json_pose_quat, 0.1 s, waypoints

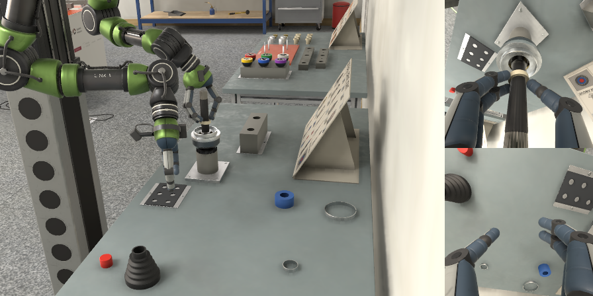R 274 -261 156, 0 0 -100, -17 99 0, 61, tips 0 -39 146, 12 38 146, -12 39 146. L 315 67 187, 17 -33 -93, 90 44 0, 23, tips 0 21 145, 12 -21 146, -12 -18 146. Base. Camera 523 -1303 706, -11 91 -41, 99 9 -5
{"right": {"position": [0.274, -0.261, 0.156], "rotation": [0.000, -0.087, 0.996, 0.000], "gripper": 0.061, "thumb": [0.000, -0.039, 0.146], "index": [0.012, 0.038, 0.146], "middle": [-0.012, 0.039, 0.146]}, "left": {"position": [0.315, 0.067, 0.187], "rotation": [0.161, 0.518, 0.834, -0.100], "gripper": 0.023, "thumb": [0.000, 0.021, 0.145], "index": [0.012, -0.021, 0.146], "middle": [-0.012, -0.018, 0.146]}, "base": [0.000, 0.000, 0.000]}

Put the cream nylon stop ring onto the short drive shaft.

{"right": {"position": [0.275, -0.261, 0.156]}, "left": {"position": [0.315, 0.067, 0.175], "rotation": [0.189, 0.513, 0.829, -0.118], "gripper": 0.018, "thumb": [0.000, 0.018, 0.144], "index": [0.012, -0.016, 0.145], "middle": [-0.012, -0.017, 0.146]}, "base": [0.001, 0.000, 0.001]}
